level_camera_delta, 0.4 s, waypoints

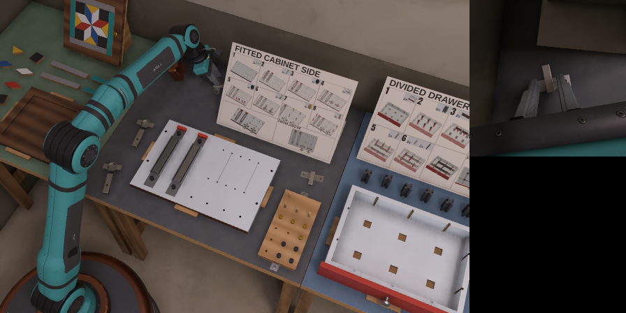R -76 1379 1172, 45 89 -4, -8 0 -100, 28. Camera 1425, -1 85 52, 100 1 0

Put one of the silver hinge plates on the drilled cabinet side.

R501526501500499500500
